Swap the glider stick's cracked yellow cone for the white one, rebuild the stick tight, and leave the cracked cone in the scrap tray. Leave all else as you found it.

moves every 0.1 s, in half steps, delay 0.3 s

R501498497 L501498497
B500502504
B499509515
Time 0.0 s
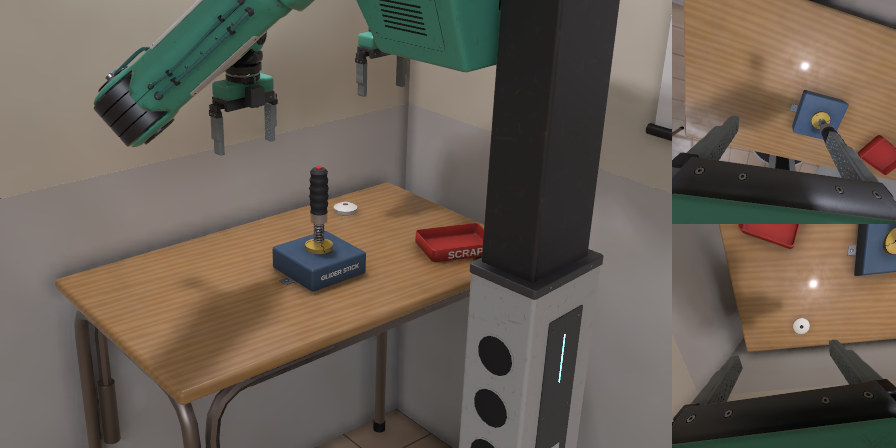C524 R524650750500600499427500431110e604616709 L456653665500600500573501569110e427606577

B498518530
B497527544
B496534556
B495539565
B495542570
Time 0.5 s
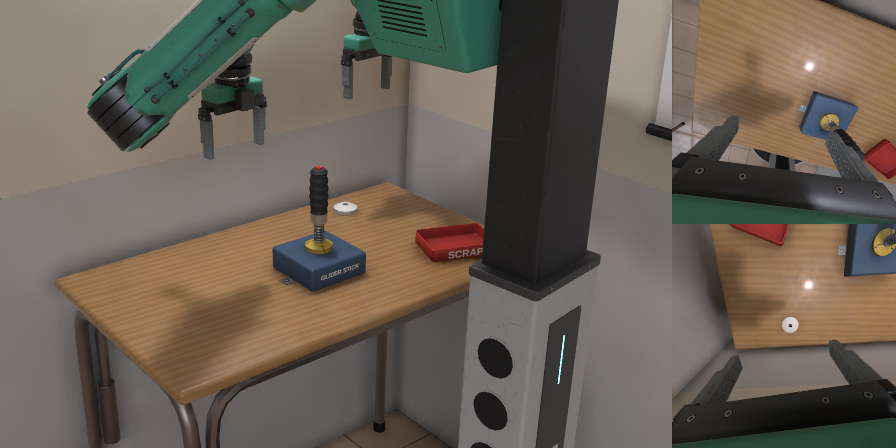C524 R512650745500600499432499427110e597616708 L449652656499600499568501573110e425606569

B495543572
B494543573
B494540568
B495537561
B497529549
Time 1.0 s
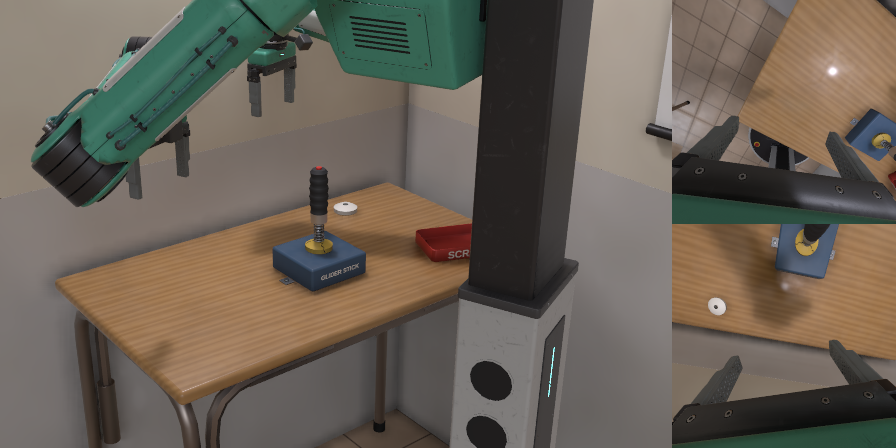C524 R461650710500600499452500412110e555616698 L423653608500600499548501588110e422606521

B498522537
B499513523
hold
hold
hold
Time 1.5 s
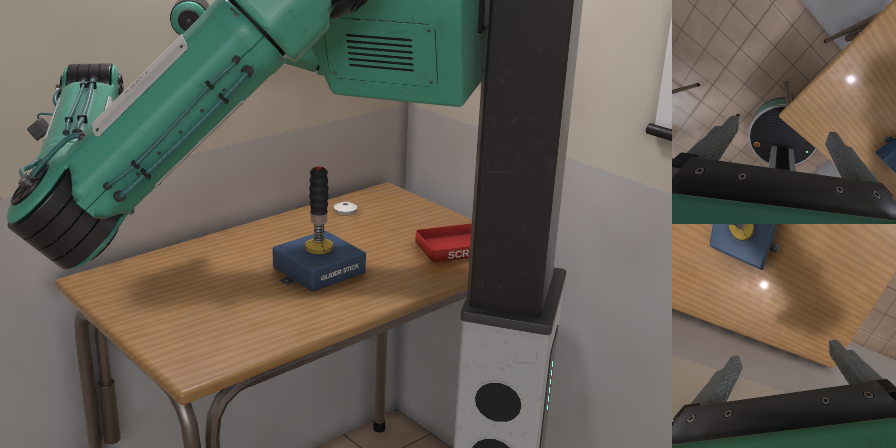C524 R430649675501600500470500405110e521616680 L412653568500600500530500595110e429606478

hold
hold
R515498494503510501465e512494510
R537500497503520501500e533490521
R567504499500530500500e561486531
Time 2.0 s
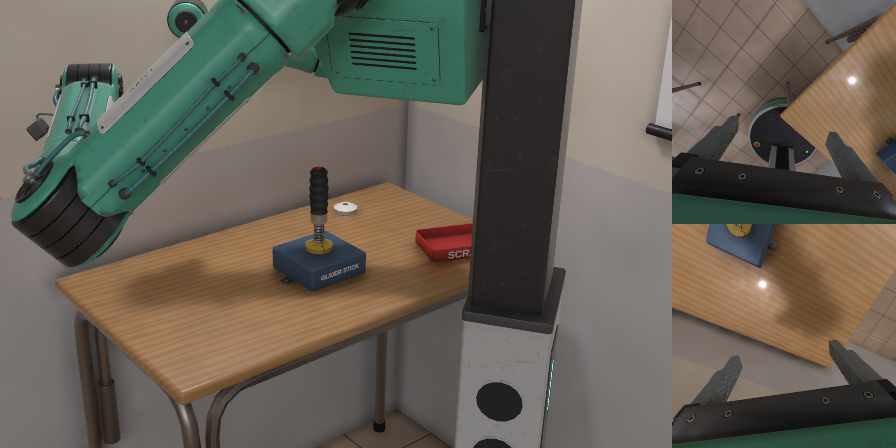C524 R431650677500600499470500405110e521616680 L412652569500600499530501595110e429606478

R593506497500536500500e585484530
R607510494500540500500e601490517
R611510492498538501500e606498499
R613512491498538501500
R613514493500540500500
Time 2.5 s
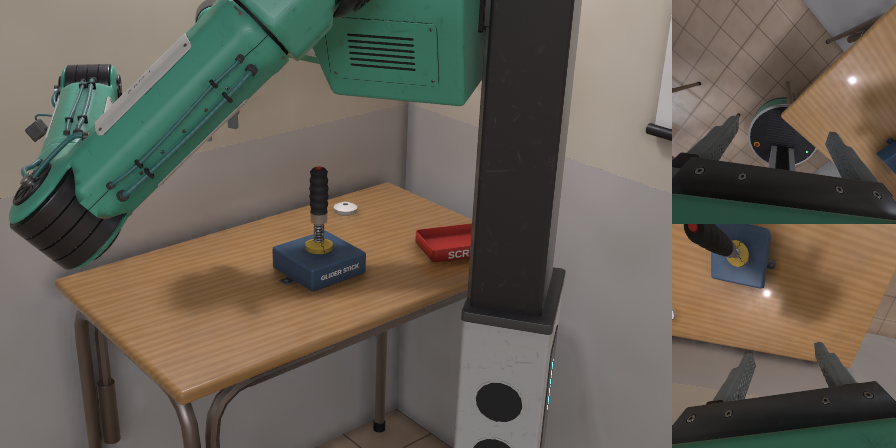C524 R446651676500600501448501415075e534613685 L412652569500600499530501595110e429606478

R612518494499540498500
R609518493499538498500
R598520494502534499500
R580520494502528499500
R549516495500516500500
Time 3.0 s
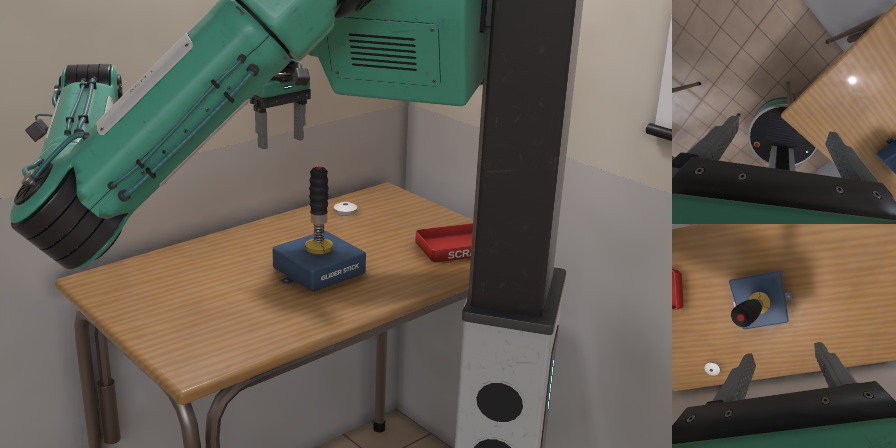C524 R479656674500600500419500442075e571610681 L412652569500600499530501595110e429606478

R523512497500508500500
hold
hold
hold
R503498496
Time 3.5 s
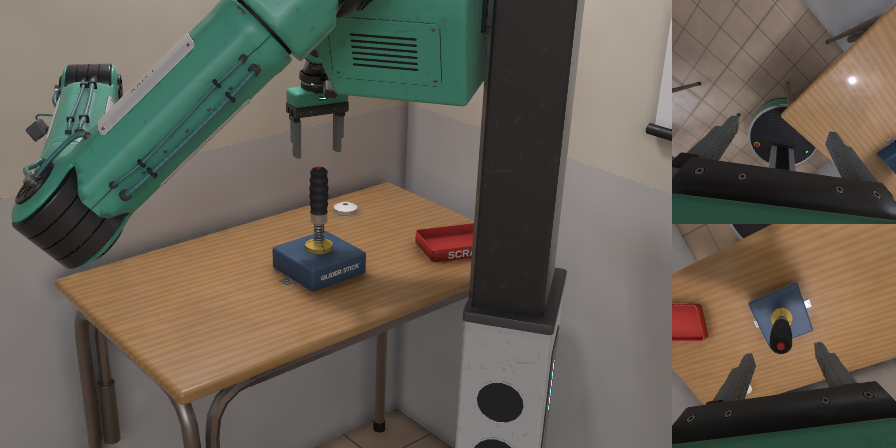C524 R491660674500600500411500455075e583608675 L412652569500600499530501595110e429606478

hold
hold
R503498496
hold
hold
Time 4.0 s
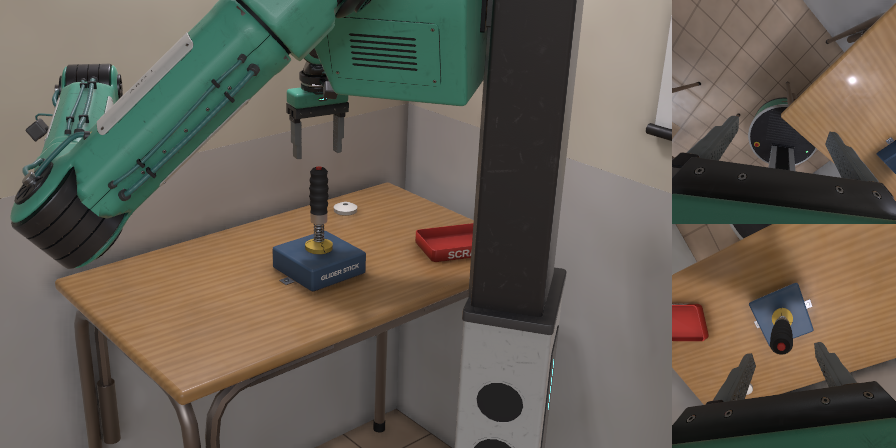C524 R491660673500600500411500454075e583608675 L412652569500600499530501595110e429606478

hold
R501504497500514500483
R502512499500526500500
R503526501500532500500
R504536503500532500500
R502542504500534500500
R502542504500532500500
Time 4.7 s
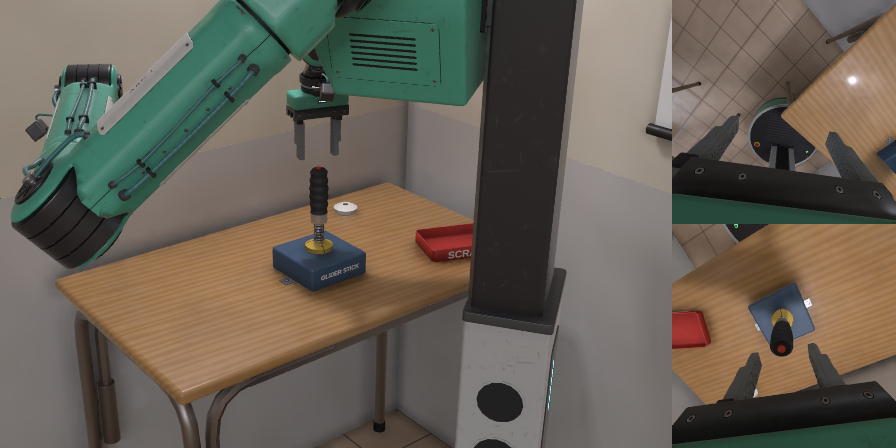C524 R491661674500600500407500463058e583610673 L412652569500600499530501595110e429606478

R501544502500532500500
R500540500500532500500
R502530499501532502500
R502522499501534502500
R502514499502532499500
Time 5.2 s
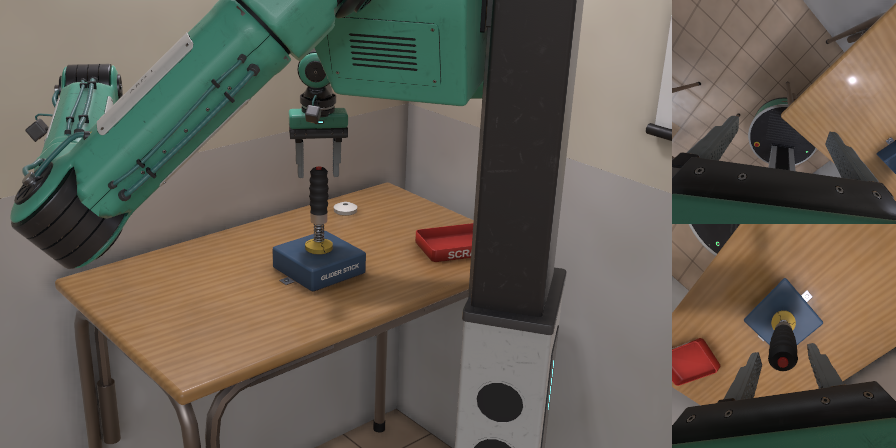C524 R491674675501600499400501495058e582618661 L412652569500600499530501595110e429606478

R501510497502538499500
R501504497500564500500
R502500499500586500500
R501498497500562500500e479526448
R501498497500524500500
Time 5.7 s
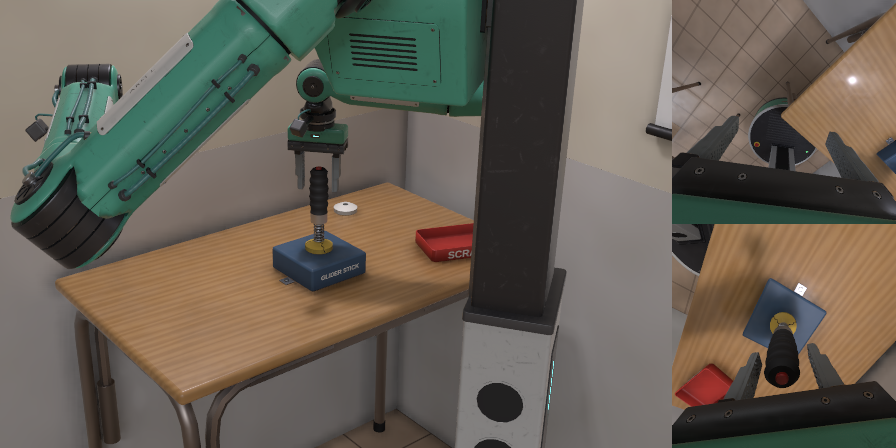C524 R491679675501600500405501530058e580625649 L412652569500600499530501595110e429606478

hold
hold
hold
hold
R501498497501500502460
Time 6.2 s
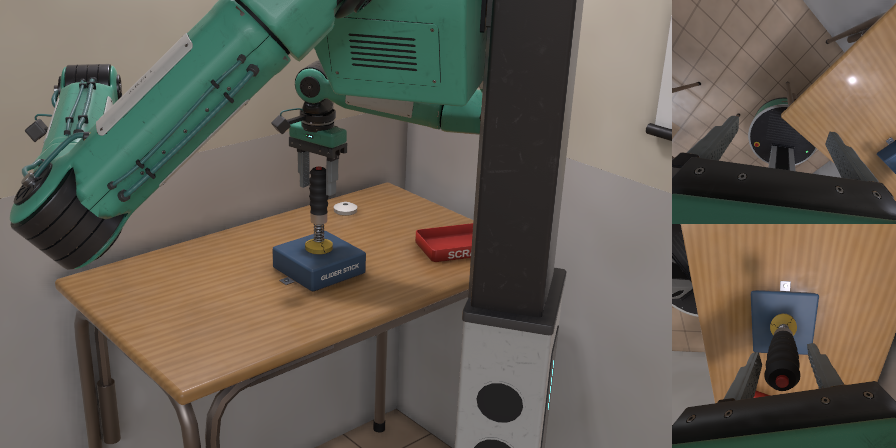C524 R491679675501600499422501562058e577628642 L412652568500600499530501595110e429606478

R502498499501500502460
R502498499500500500460 L502498499
R498498501502500499464
hold
hold
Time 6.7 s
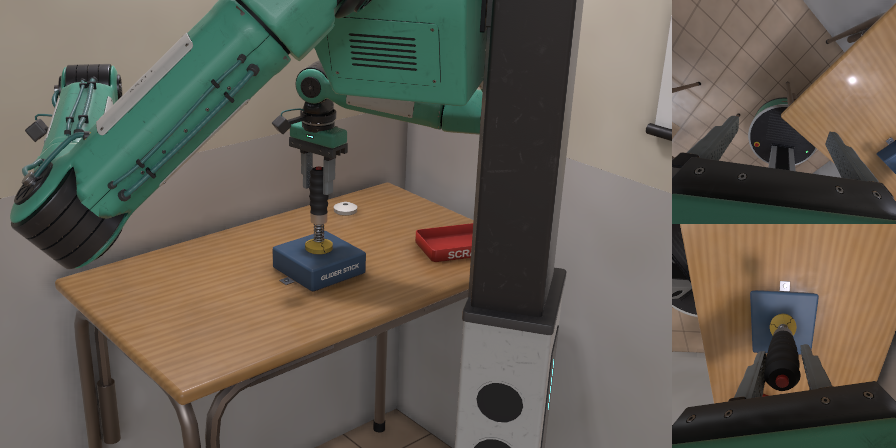C524 R492679674500600499422501562036e578628642 L412652569500600499530501595110e429606478

R500498500500482500500
R500498500500452500500
R500498500500424500500
R500498500500402500500
R502498499500392500500e517444602
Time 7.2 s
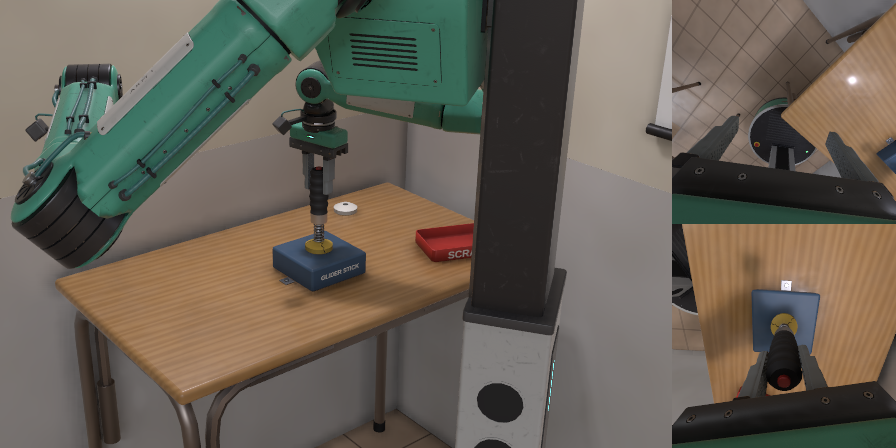C524 R492679674501600500416501555036e579626646 L412652569500600499530501595110e429606478

R502498499500390500500
R502498499500388500500
R502498499501390502500
R502498499501390502500
R502498499500390500500
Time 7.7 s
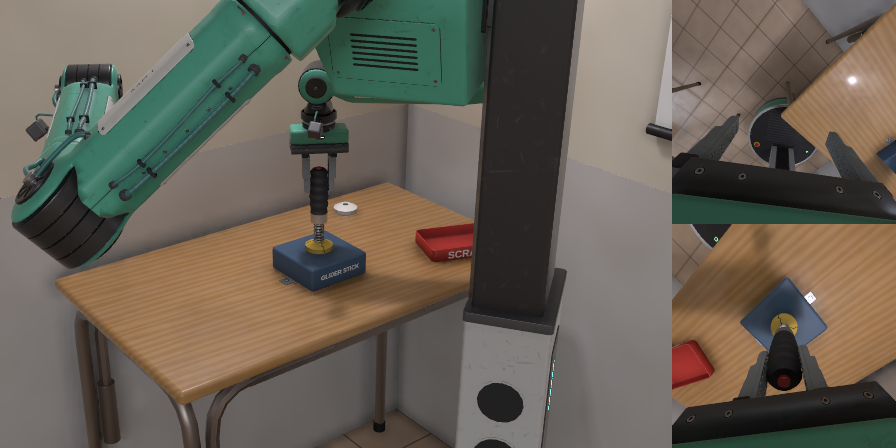C524 R492679674501600500406501467036e583612670 L412652569500600499530501595110e429606478

R502498499500390500500
R501498497500390500500
R501498497500392500500
R501498497500392500500
R501498497500392500500
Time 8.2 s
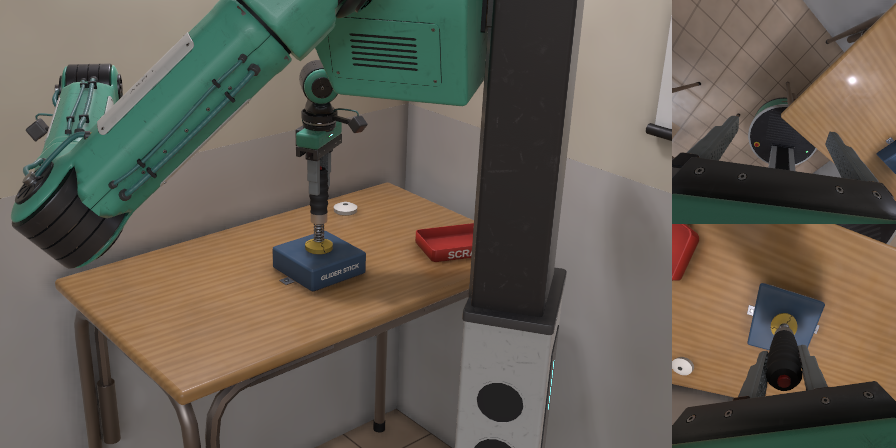C524 R492679675500600500478500402036e579595690 L412652569500600499530501595110e429606478

R503498496500390500500
R503496496500390500500
R503496496500392500500
R503496496500392500500
R504494495501392502500
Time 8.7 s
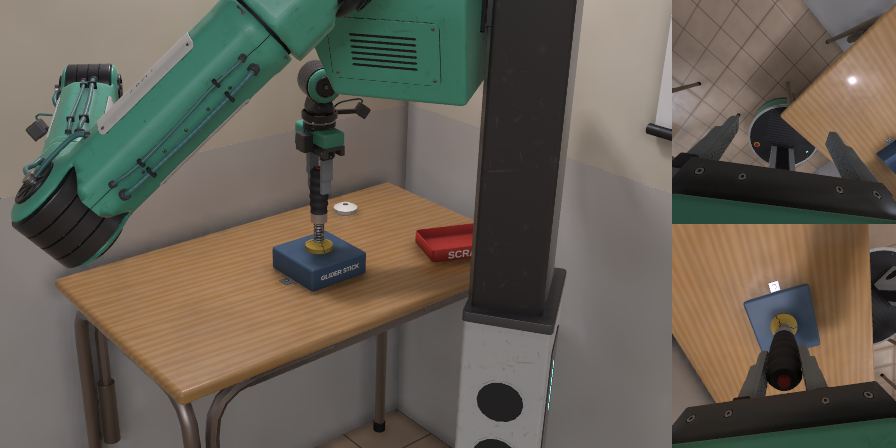C524 R491679675500600500571500429036e571583702 L412652569500600499530501595110e429606478

R504494495500398500500
R504494495500410500500
R504494495500436500500
R504494495500470500500
hold
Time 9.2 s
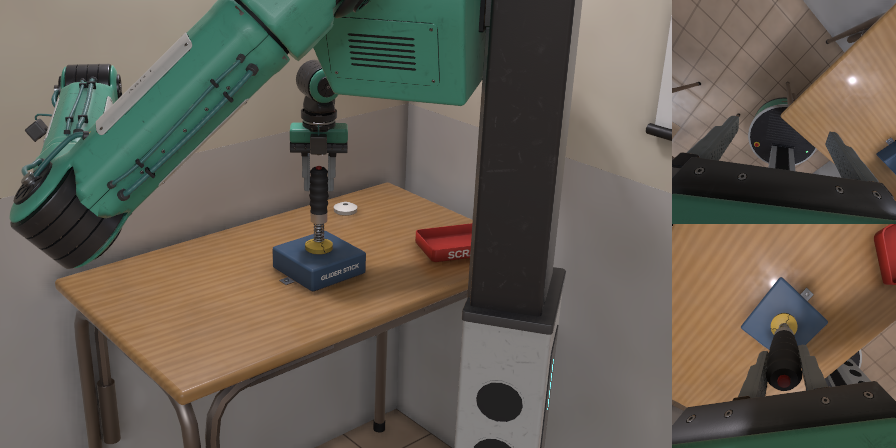C524 R491678675500600500600500510036e567578706 L412653569500600499530501595110e429606478

hold
R505494497500500500515
hold
hold
R501498497
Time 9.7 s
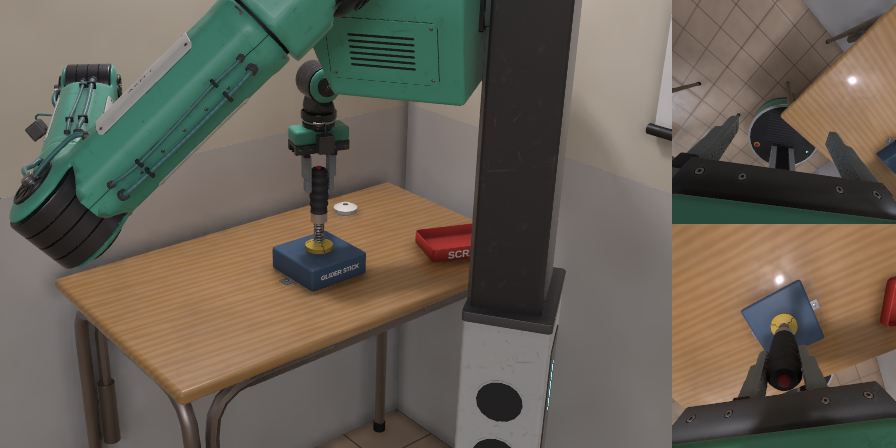C524 R491678675500600500592500538037e565576707 L412652569500600499530501595110e429606478

R499498498500506500500
R499498498500532500500
R501500497500564500500
R503500496501588502500e514524484
R501498497501602502500
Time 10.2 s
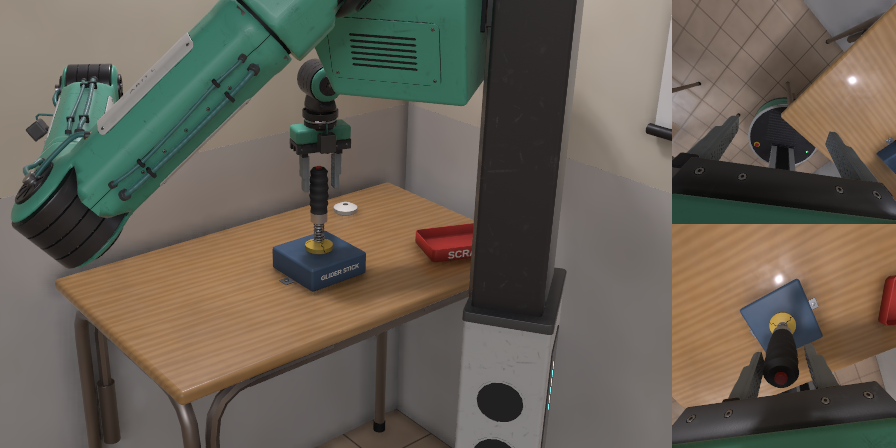C524 R492678675500600500593500537051e566576707 L412652569500600499530501595110e429606478

R501498497500608500500
R499500498500610500500
R499500498500608500500e523540470
R501500497500610500500
R501500497500610500500
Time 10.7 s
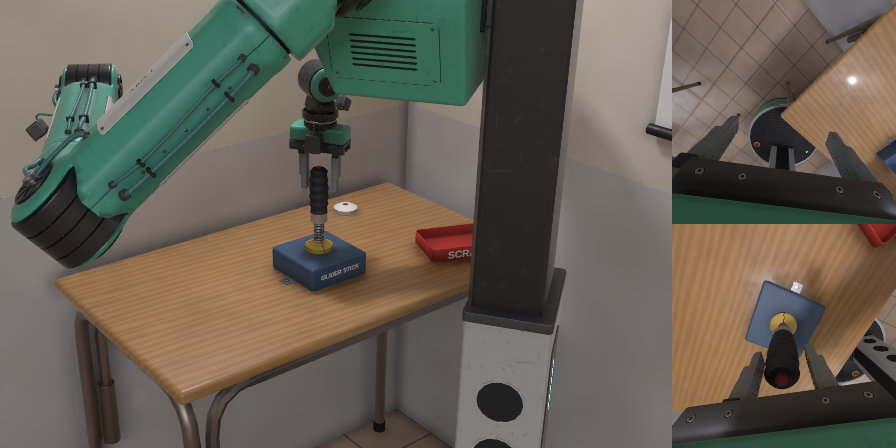C524 R491678675500600500587500450051e571582702 L412652569500600499530501595110e429606478

R498498496500610500500
R498498496500608500500
R501500497500608500500e524558442
R501500497502610499500
R501498497502610499500
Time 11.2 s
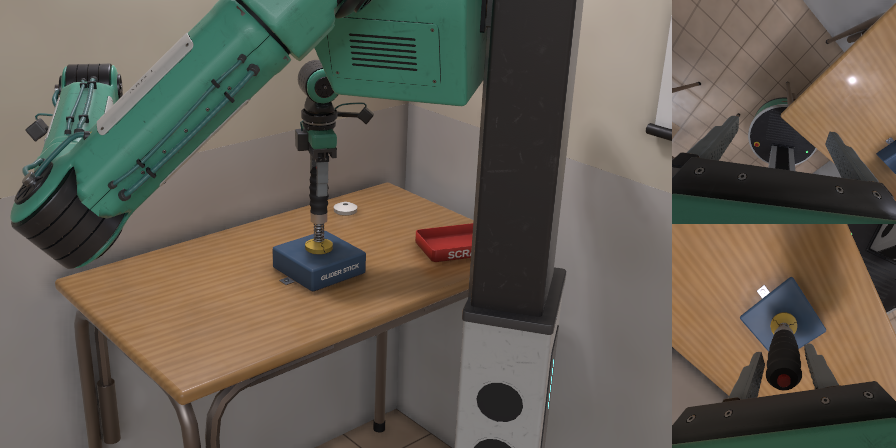C524 R491678675500600500503500400051e578594692 L412652569500600499530501595110e429606478

R501498497500608500500
R501498497500610500500
R501498497500610500500
R501498497500608500500
R499498498500608500500
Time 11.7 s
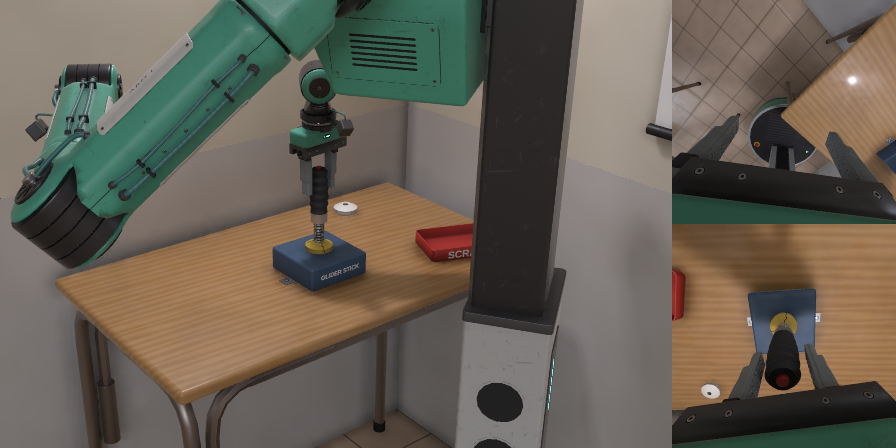C524 R491679675500600500417500444051e583610673 L412652569500600499530501595110e429606478

R499498498502610499500
R499498498502608499500
R500498500503608501500
R500498500501608502500e458542402
R502498499500606500500
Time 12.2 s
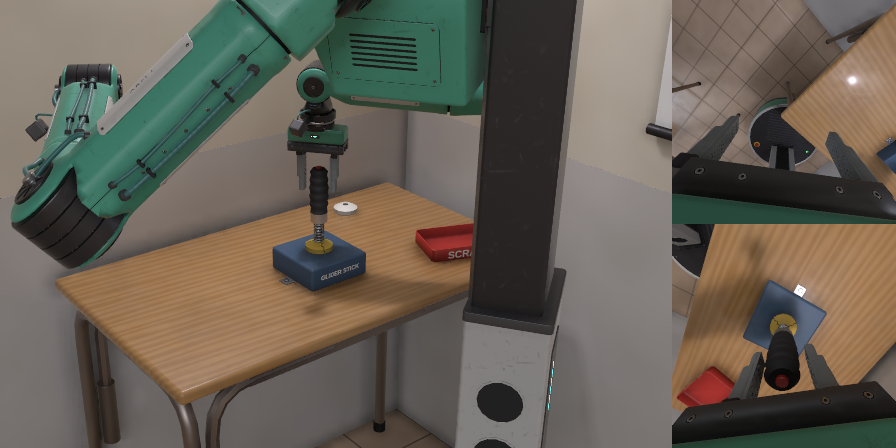C524 R491679674501600499409501541051e579626647 L412652569500600499530501595110e429606478

R502498499500596500500
R501498497500580500500e453522432
R500498500502548499500
hold
hold
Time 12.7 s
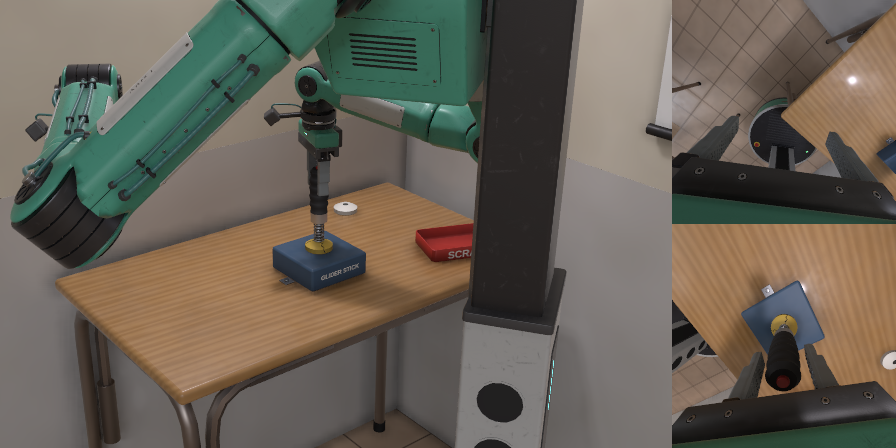C524 R491679674500600499473501596051e569634626 L412652569500600499530501595110e429606478

hold
hold
hold
hold
hold
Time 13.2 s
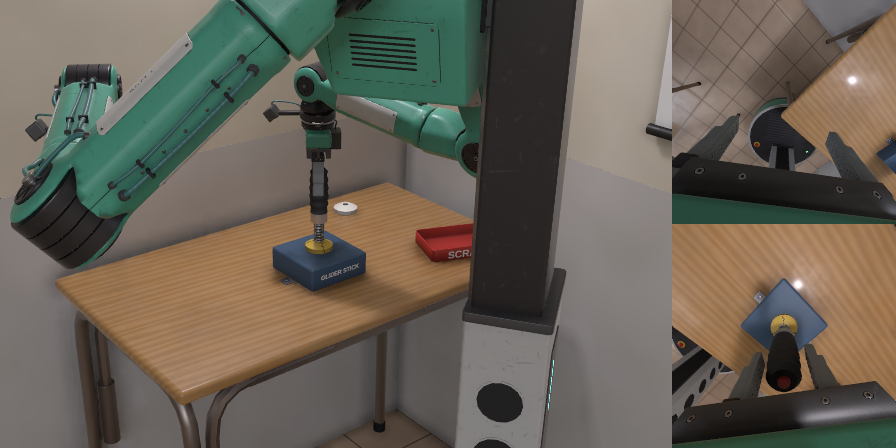C524 R491679674500600500493500600051e566635622 L412652569500600499530501595110e429606478

R503498501500500500460
R503498501500500500460
R500498500500500500462
R501498502
R501498502501496502500
R501498502501468502500
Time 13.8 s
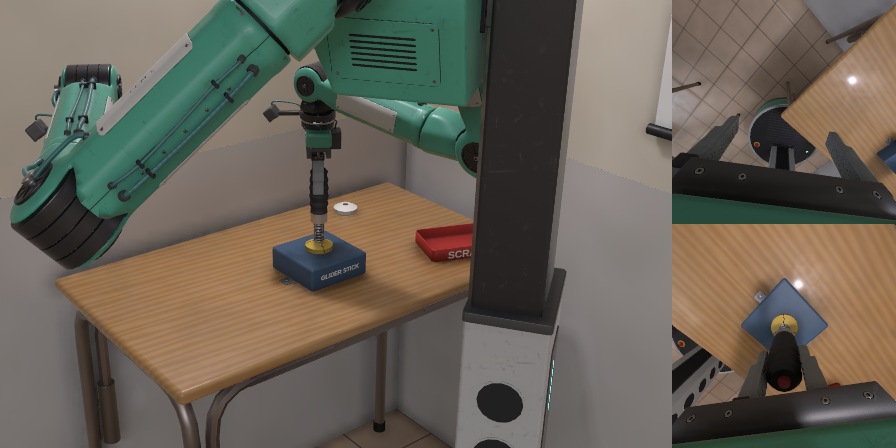C524 R491679674501600499493501600036e566635622 L412652568500600499530501595110e429606478

R501498502500436500500
R503498501502410499500e549474585
R501498502502396499500
R501498502503390501500
R501498502501390502500e537452605
R502498504503388501500
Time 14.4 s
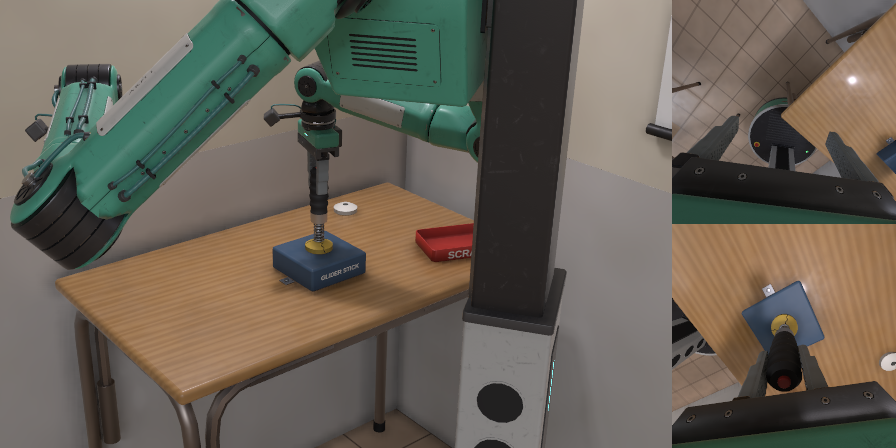C524 R491679674500600499455501589036e572632632 L412652568500600499530500595110e429606478

R502498504503388501500
R500500504503388501500
R499500503501388502500
R499500503501390502500
R499500503501390502500
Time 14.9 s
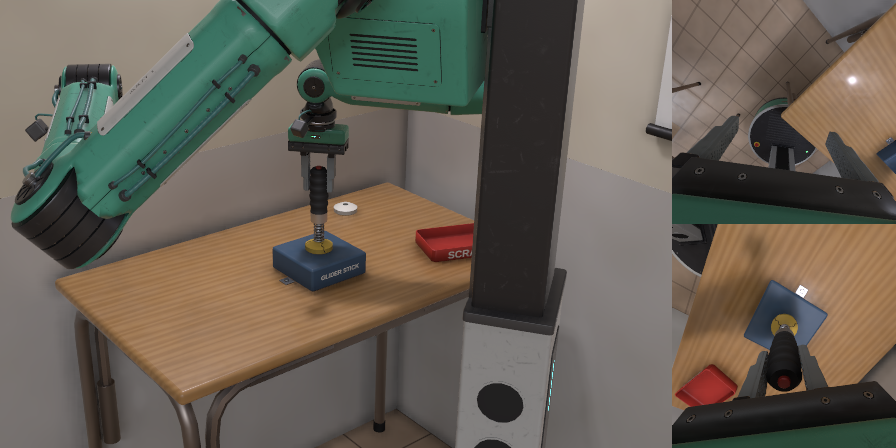C524 R492678674501600500400501499036e583616663 L412652569500600499530501595110e429606478

R497500504501390502500
R496500502501388502500
R496500502501390502500
R496500502501390502500
R497500499501388502500
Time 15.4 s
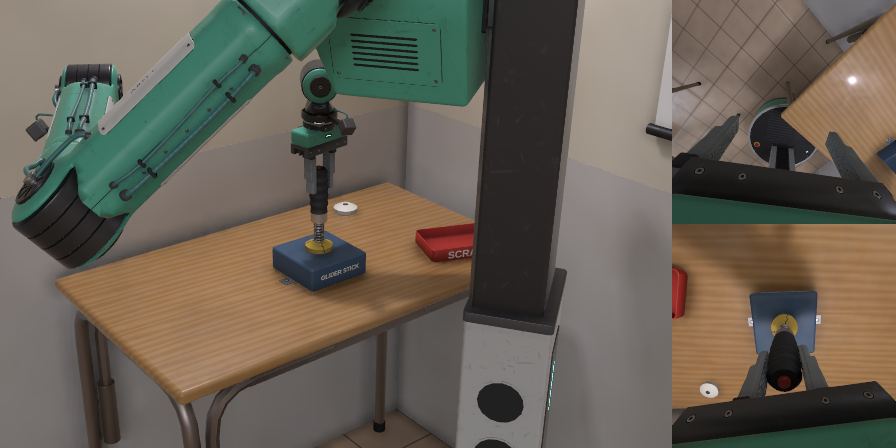C524 R492678674501600500448500415036e580600685 L412652569500600499530501595110e429606478

R497498499501388502500
R497498499501388502500
R498498496500388500500
R498498496500390500500
R498496496498390501500
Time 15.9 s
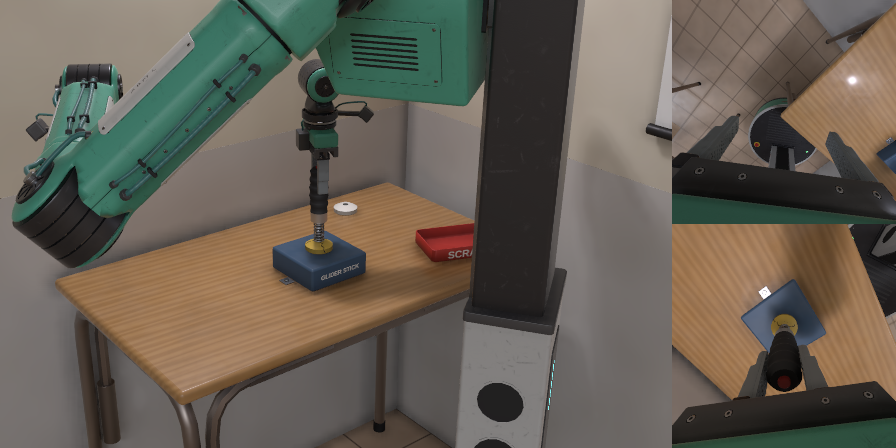C524 R492678675500600500545500411036e573586699 L412652569500600499530501595110e429606478

R500496496498388501500
R500496496500392500500
R502494495500404500500
R502494495500420500500
R503494494500454500500
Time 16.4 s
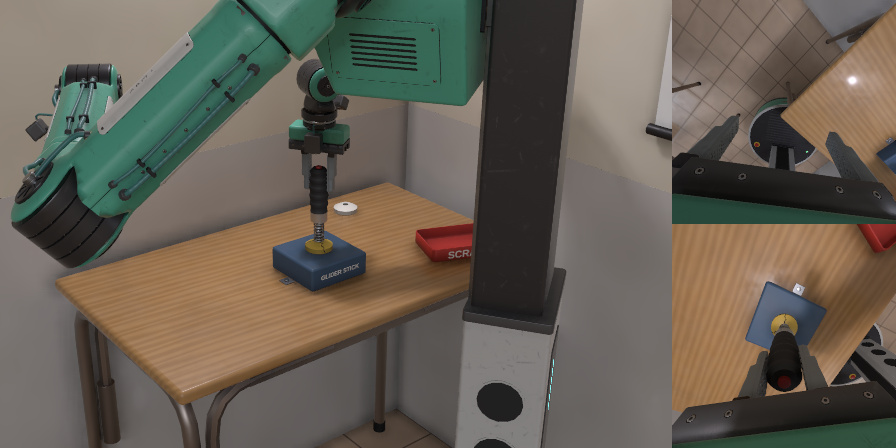C524 R491678675500600500598500482036e568579705 L412652569500600499530501595110e429606478

hold
R504494495500498500500
hold
R504494495500500500515
hold
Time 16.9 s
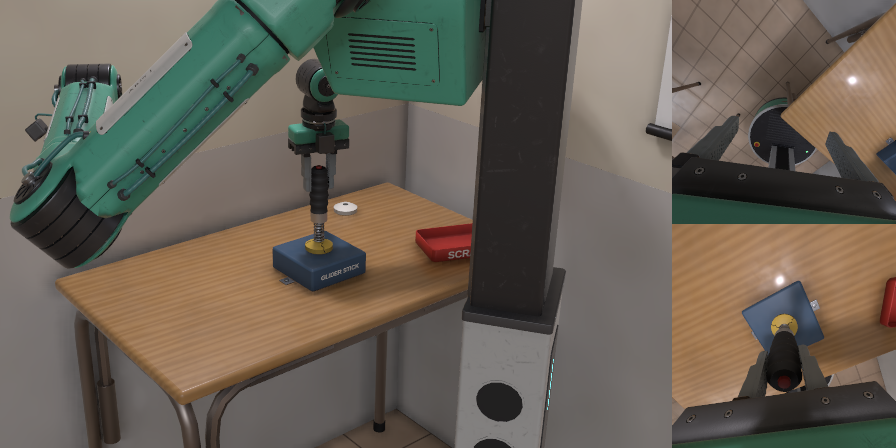C524 R491678675500600500592500538036e565576707 L412652569500600499530501595110e429606478

hold
hold
R500500500500506500500
R499500498500534500500
R501500497500564500500
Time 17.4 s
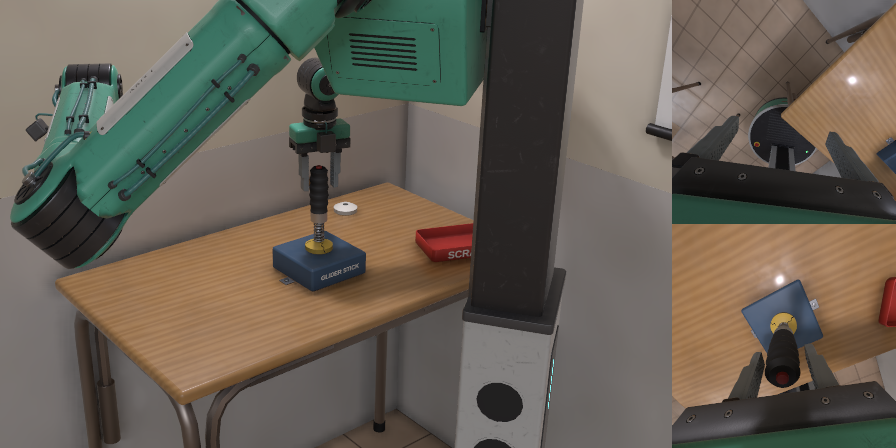C524 R491677675500600500592500538051e565576707 L412652569500600499530501595110e429606478

R503498496500588500500e517522485
R501498497500602500500
R501500497500608500500
R501500497500610500500
R501500497500608500500
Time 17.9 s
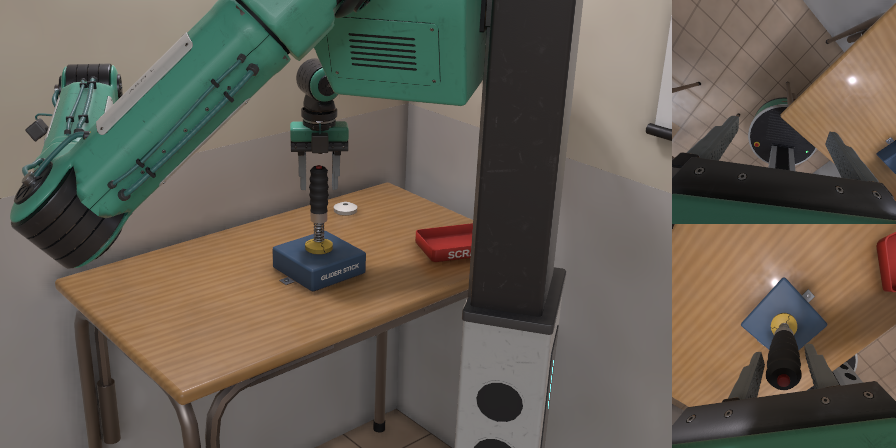C524 R491678675500600500599500488051e568579704 L412652569500600499530501595110e429605478

R501500497500610500500e525540469
R501500497500610500500
R501498497502608499500
R501498497502608499500
R501500497500608500500e525556444
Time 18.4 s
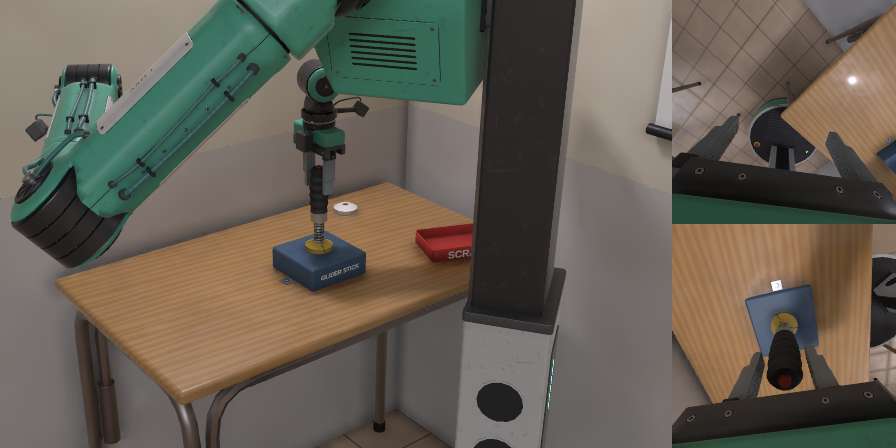C524 R491678675500600500551500414051e573586699 L412652569500600499530501595110e429606478

R501500497501610502500
R501498497500610500500
R501496497500608500500
R499498498500608500500
R499498498502608499500
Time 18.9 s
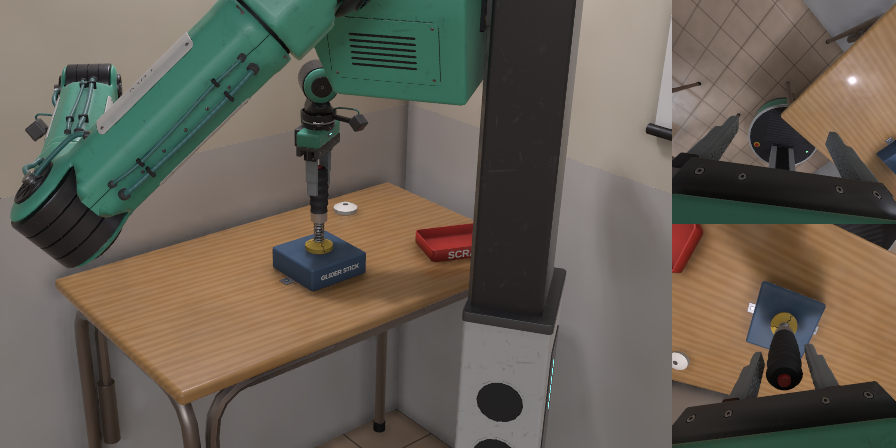C524 R491679675500600500445500416051e581602682 L412652569500600499530501595110e429606478

R501498497502608499500
R501498497500610500500
R501498497501610502500
R499498498503608501500
R499498498500610500500
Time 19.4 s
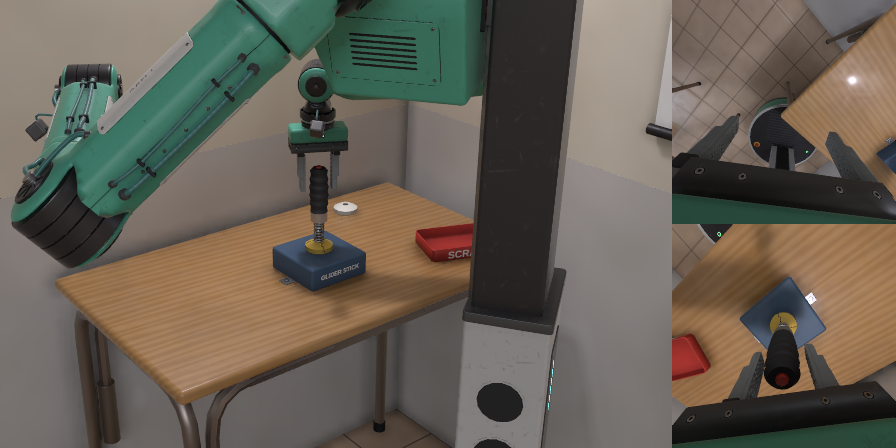C524 R491678675501600500400501502051e582619660 L412652569500600499530501595110e429606478

R500498500500608500500e457546405
R500498500500608500500
R500498500500594500500
R501498497500578500500e457522435
R502498499502546499500
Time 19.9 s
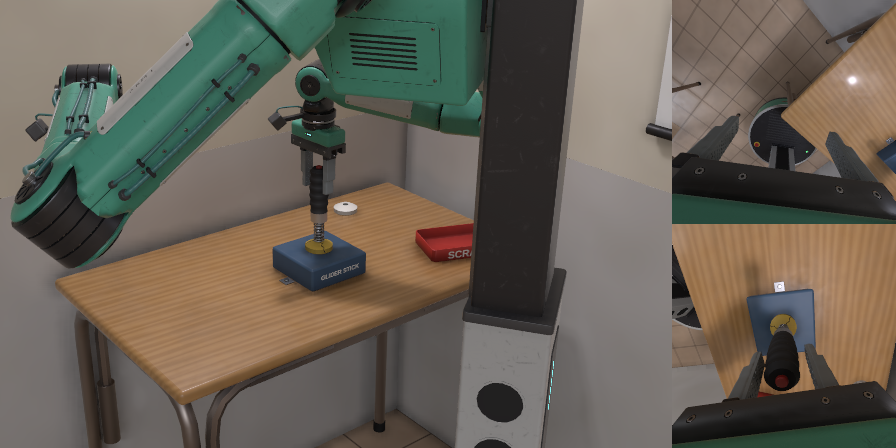C524 R491678675500600499448501586051e573632633 L412652569500600499530501595110e429606478

R502498499502516499500
hold
R502500499500500500500
R502500499500500500460
R502498499500500500460
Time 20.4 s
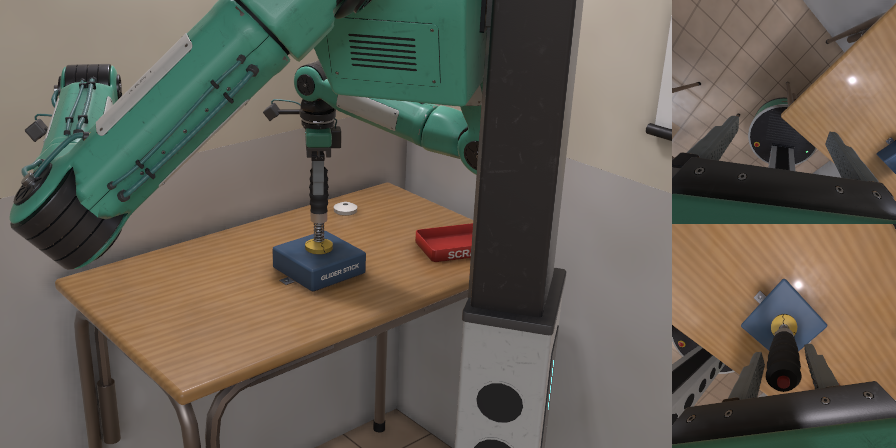C524 R491678674500600499493501600051e567635623 L412652569500600499530501595110e429606478

R502498499500500500460
R501498502501500502490
R501498502501494502490
R501498502502468499490
R503498501502436499500
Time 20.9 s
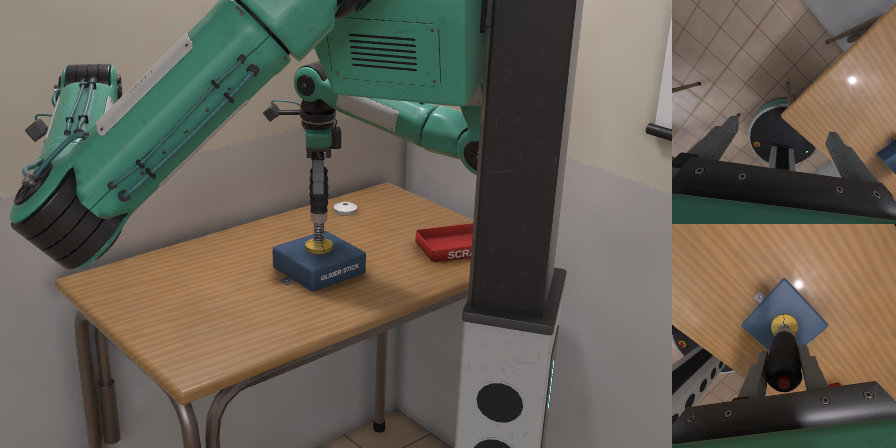C524 R491678674500600499494501600036e567635623 L412652569500600499530501595110e429606478

R503498501503410501500e546472584
R503498501503394501500
R501498502503390501500
R501498502503390501500e534450609
R501498502503390501500
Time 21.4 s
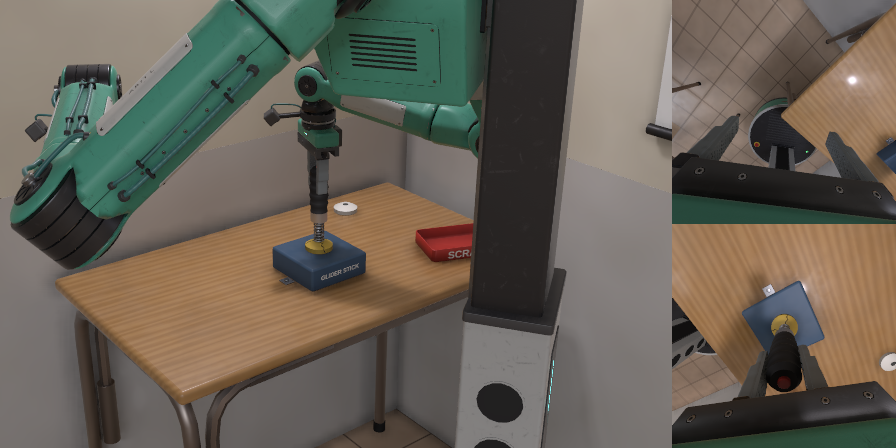C524 R491678674500600499454501589036e573631633 L412652568500600499530500595110e429606478

R501498502503388501500
R499498503503388501500
R499498503503388501500
R499498503501388502500
R499498503501388502500
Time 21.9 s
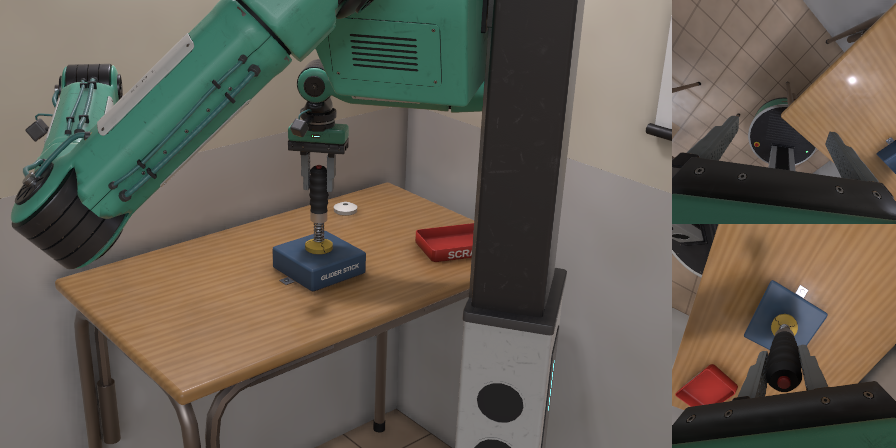C524 R492678674501600499400501509036e582619660 L412652569500600499530501595110e429606478

R499498503501388502500
R498498501501390502500
R496498502501390502500
R497498499501390502500
R497498499501390502500
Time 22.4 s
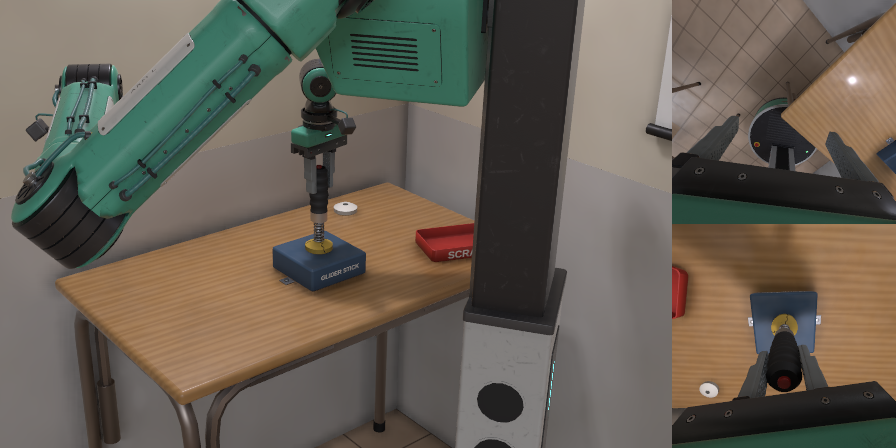C524 R492678674501600500448500415036e580599687 L412652569500600499530501595110e429606478

R497498499501390502500
R496496497501390502500
R498496496500390500500
R498496496500388500500
R500496496498388501500
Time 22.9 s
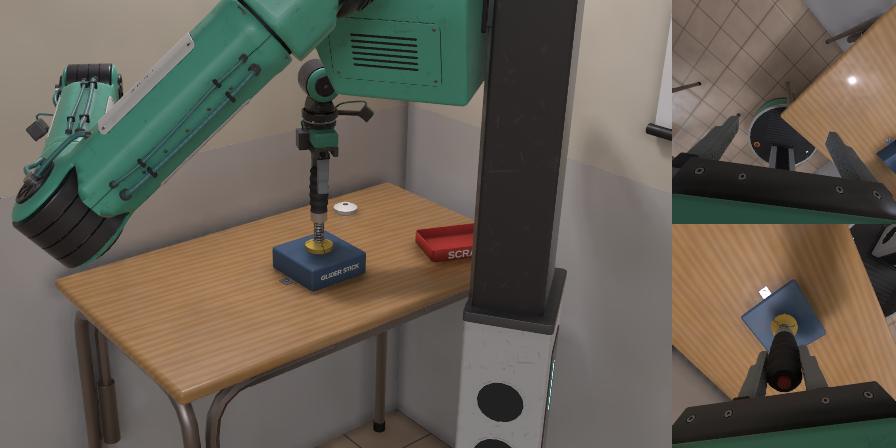C524 R492678675500600500544500410036e573585700 L412652569500600499530501595110e429606478

R500494496498390501500
R502494495498390501500
R502494495500402500500
R502492495500420500500
R503492494500452500500
